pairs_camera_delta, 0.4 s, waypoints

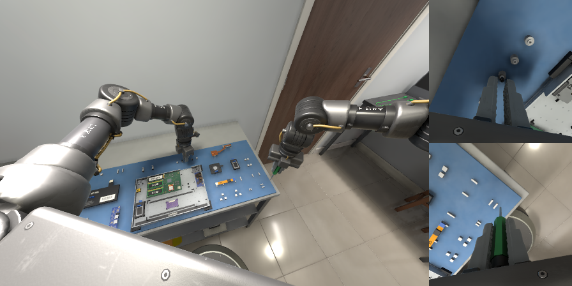R 265 113 609, 0 67 74, 92 29 -26, 16. L -163 89 808, -10 72 69, 57 61 -55, 10. Base. Head 14 48. Camera 695, 0 -67 -74

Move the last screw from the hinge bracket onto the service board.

R: position x=+0 y=+0 z=+0 grip=-16 | L: position x=+5 y=-6 z=-15 rotation rx=-0.3 ry=+0.4 rz=-0.3 | base forward=+0 left=+0 turn_left=+0.0 | head pan=-0.1 tilt=+0.0
